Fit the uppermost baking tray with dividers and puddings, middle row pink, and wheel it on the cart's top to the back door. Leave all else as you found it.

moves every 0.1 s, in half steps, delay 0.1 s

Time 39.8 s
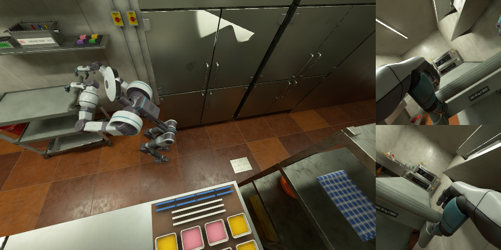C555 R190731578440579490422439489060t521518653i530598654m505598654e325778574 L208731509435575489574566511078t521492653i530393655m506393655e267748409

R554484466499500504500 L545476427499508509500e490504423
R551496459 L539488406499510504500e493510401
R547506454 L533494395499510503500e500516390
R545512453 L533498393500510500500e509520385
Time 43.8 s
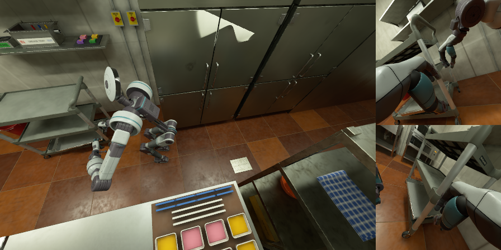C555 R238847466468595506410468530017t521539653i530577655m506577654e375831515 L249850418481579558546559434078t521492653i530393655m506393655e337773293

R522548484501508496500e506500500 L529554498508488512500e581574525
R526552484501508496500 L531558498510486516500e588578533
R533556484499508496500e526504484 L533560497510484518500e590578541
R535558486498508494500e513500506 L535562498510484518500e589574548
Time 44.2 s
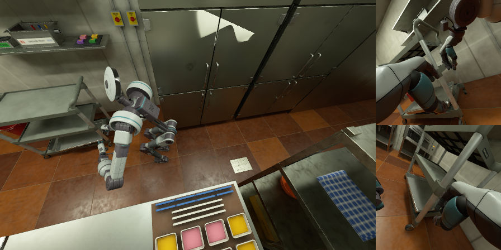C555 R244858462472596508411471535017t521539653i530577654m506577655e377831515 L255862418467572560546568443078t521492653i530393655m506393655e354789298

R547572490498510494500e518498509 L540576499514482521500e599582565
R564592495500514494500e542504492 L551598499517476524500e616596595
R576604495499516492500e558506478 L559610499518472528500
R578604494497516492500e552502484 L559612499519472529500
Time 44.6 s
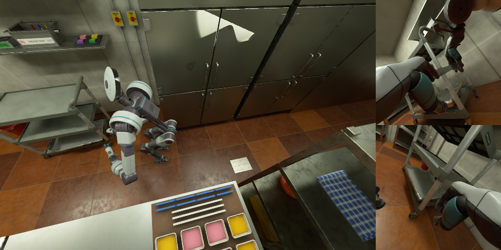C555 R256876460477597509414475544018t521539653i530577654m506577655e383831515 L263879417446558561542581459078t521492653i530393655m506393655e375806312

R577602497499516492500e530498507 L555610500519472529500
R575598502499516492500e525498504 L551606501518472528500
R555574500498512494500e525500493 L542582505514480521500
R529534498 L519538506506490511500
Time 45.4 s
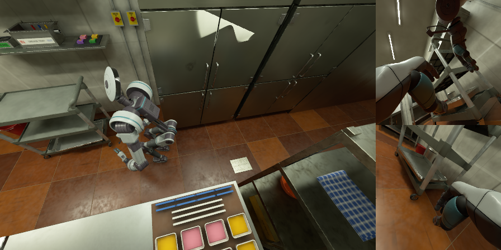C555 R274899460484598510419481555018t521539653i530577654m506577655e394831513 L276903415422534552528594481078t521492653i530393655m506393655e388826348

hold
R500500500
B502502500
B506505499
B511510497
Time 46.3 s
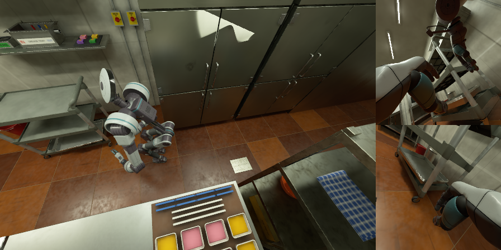C555 R266899455484598510419481556018t521539653i530577654m506577655e387831508 L267903411422534553528594480078t521492653i530393655m506393655e380826343

B531527493
B534529493
B537532492
B539534491
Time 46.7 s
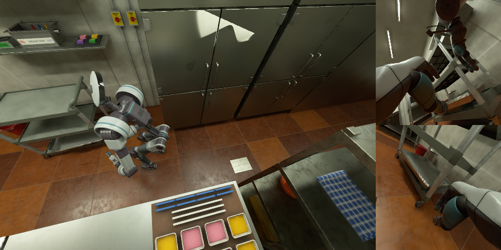C555 R252899447484598511420481558018t521539653i530577654m506577655e375831498 L251903403424534555527594480078t521492653i530393655m506393655e364826333

B541535491
B543536491
B544537491
B544538490
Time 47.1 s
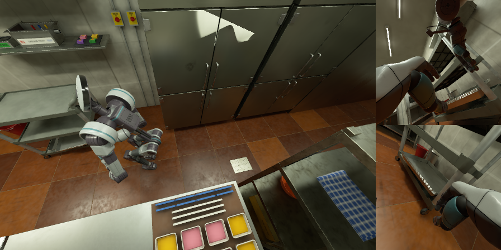C555 R235899439484598511422481559018t521539653i530577654m506577655e357831484 L234903394425534557527594479078t521492653i530393655m506393655e342826320

B544538490
B543537491
B542536491
B541535491
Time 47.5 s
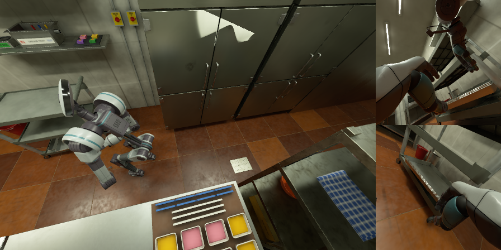C555 R212899427485598512424481562018t521539653i530577654m506577655e338831471 L209903383427534559526594478078t521492653i530393655m506393655e318826307

B540534491
B537532492
B534530493
B531527493
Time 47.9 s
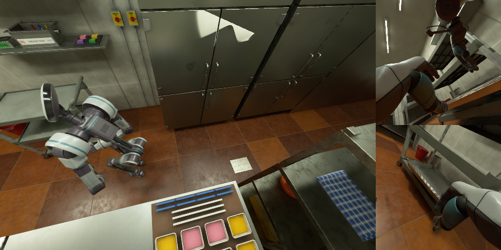C555 R196900420485598512425481564018t521539653i530577654m506577655e321831459 L192903376428534561526594478078t521492653i530393655m506393655e297826296

B527523494
B523520495
R501498502500500500500 B520517496
B516513496
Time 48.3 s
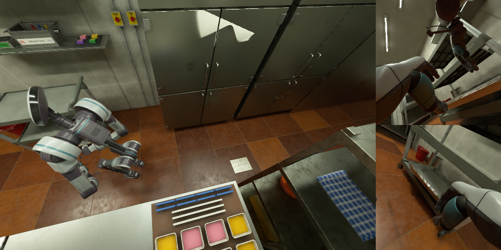C555 R183900414486598512426481565018t521539653i530577654m506577655e308831451 L178903370430534562526594477078t521492653i530393655m506393655e281826288

R500500500 B511509497
B506506499
B502503499
B501503496
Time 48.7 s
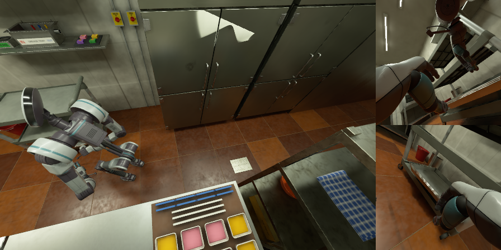C555 R177899412486598512427481566018t521539653i530577654m506577655e303831448 L172903368430534563525594477078t521492653i530393655m506393655e274826285

B504508490
B507514483
B510519476
B512523471
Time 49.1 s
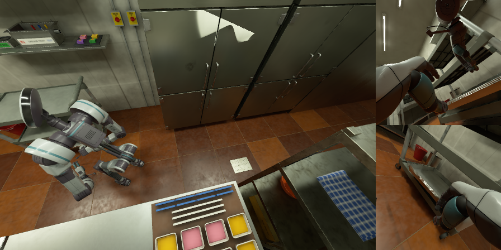C555 R176899413486598513429481568018t521539653i530577654m506577655e303831445 L170903369432534565524594476078t521492653i530393655m506393655e270826283

B514526466
B516530462
B517533459
B518534456
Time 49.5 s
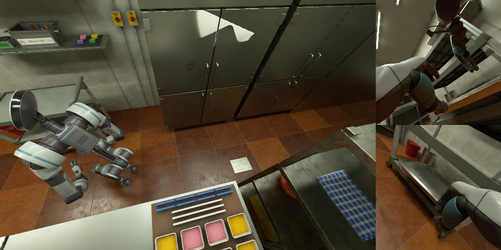C555 R172899417488598514437481576018t521539653i530577654m506577655e302831435 L161903374440534572522594474078t521492653i530393655m506393655e253826278

B519535454
B520536454
B519536454
B519534455
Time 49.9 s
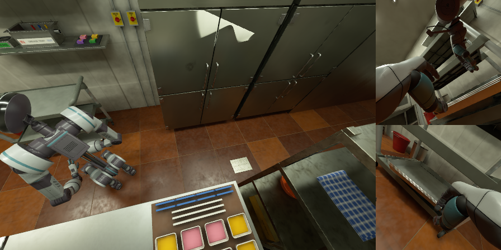C555 R168899422490598516448481583018t521539653i530577654m506577655e299831422 L150903381450534580518594471078t521492653i530393655m506393655e229826273

B518533458
B516530461
B514527465
B512524469
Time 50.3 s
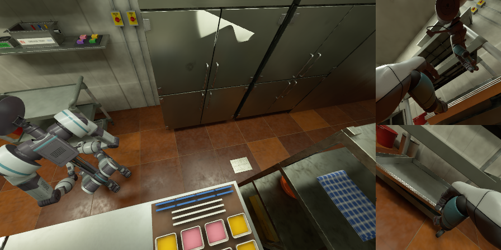C555 R164899427492598517459481589018t521539653i530577654m506577655e294831411 L142903388461534585514594469078t521492653i530393655m506393655e205826272

B510520474
B508515480
B506510487
B503505494
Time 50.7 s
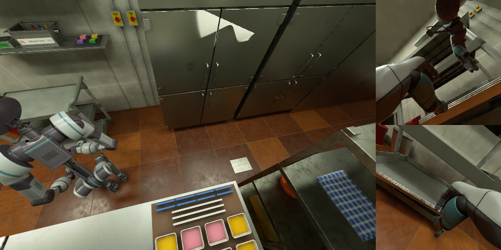C555 R163899430493598518466481592018t521539653i530577654m506577655e291831404 L138903393467534588512594468078t521492653i530393655m506393655e191826273

hold
hold
R492514530 L502496499
R483528561500502500500 L501494497
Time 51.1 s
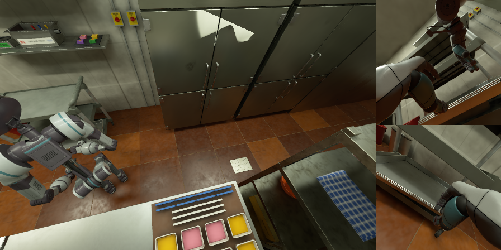C555 R163900431493598518466481592018t521539653i530577654m506577655e290831403 L138903394468534588511594468078t521492653i530393655m506393655e189826273

R481534572 L502494495500502500500
R483534567500502500500e473498533 L502492495
R489536553500502500500e476498528 L504488494500502500500
R492538537e478500516 L504488494500502500500
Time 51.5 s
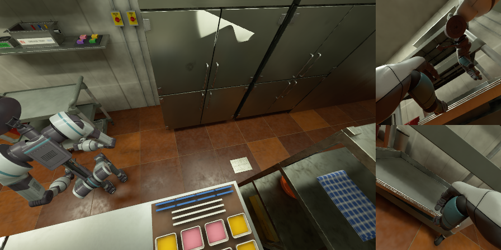C555 R159907446494598518468481593018t521539653i530577654m506577655e285831409 L138901393468534589511594468078t521492653i530393655m506393655e189825271

R496540518e483500506 L502492495
R496536508e485500501 L501492497502502499500
R499532503e489502498
R500528500e491502499
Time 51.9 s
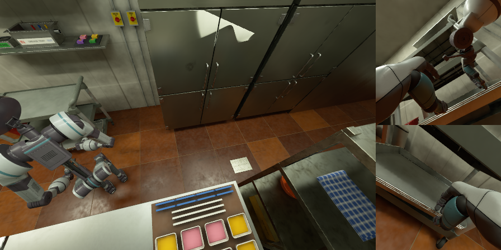C555 R157915449494598518468481593018t521539653i530577654m506577655e280831411 L139899392470534589511594468078t521492653i530393655m506393655e189824268

R502516499
hold
R502510499
hold
hold
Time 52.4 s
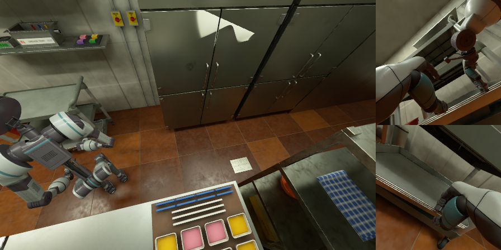C555 R157917450493598519468480593017t521539653i529576654m506577655e280831411 L139899392470534589511594468078t521492653i530393655m506393655e189824268

Ri500501501
hold
Ri501502501
L499502503
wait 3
R499500503i500503501 L498500501
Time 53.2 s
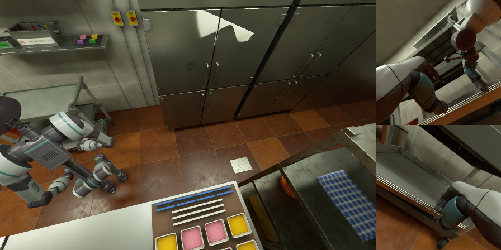C555 R157917450493598519468480593017t521539653i530576654m506577655e280831411 L139899392470534589511594468078t521492653i530393655m506393655e189824269

R496494506 L495502504
R491492510 L490504508
R486492509i500499500 L487506511498498501500
R484496510 L486506513
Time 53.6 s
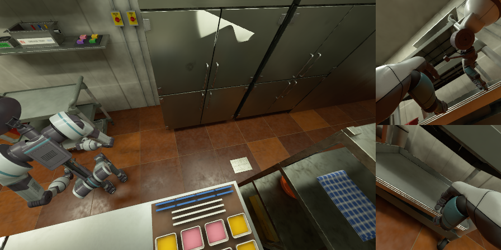C555 R156916451494598518468481593019t521539653i530579655m506577655e279831411 L137900393470534589511594468078t521492653i530393655m506393655e188825270

R484502510 L485506512
R488508508500498500500 L488506508
R492514507 L494504506
R497518503
